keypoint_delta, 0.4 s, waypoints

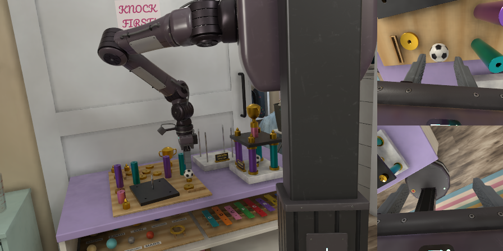R 494 123 1095, 0 100 0, 99 0 -12, 110. L -39 379 1091, 0 100 0, -13 0 99, 48. Base. Camera 459, -2 21 98, 100 9 0

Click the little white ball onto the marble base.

R500500500500500500500500500 L501540499500500499498499499 B500500500
